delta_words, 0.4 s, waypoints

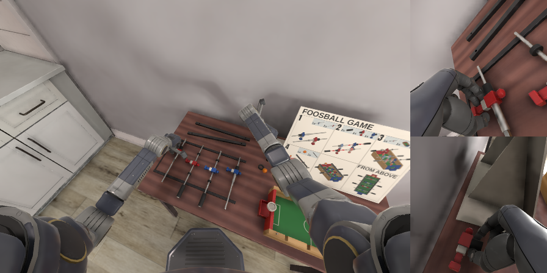R 326 654 489, 17 94 29, 87 0 -50, 6, tips 15 31 124, 16 60 125, 6 44 67, -9 40 60, -20 38 55. L -161 685 432, -16 98 6, -35 0 -94, 18, tips 15 -30 124, 24 -63 125, 7 -63 125, -9 -41 66, -22 -39 60. Base. Head 0 53. Camera 702, 0 80 60, 100 0 0

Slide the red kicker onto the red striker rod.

R right 0 ccw 1 close 6t501508498i501492498m500500500r500500500l501500500 L right 0 tipaway 0 close 7t499498500i500503500m500504500r500500499l500500500 B500500500
